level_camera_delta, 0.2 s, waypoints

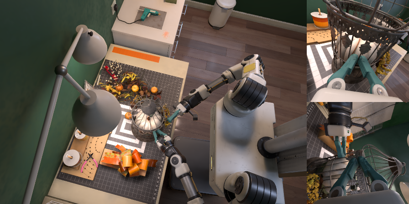R 143 994 318, -74 5 -68, -4 -100 -3, 0. L 76 1061 267, -51 31 80, 84 0 54, 1. Camera 1217, 5 92 38, 100 -6 0

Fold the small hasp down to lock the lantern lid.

R496514501500501500500 L500500500500501500499
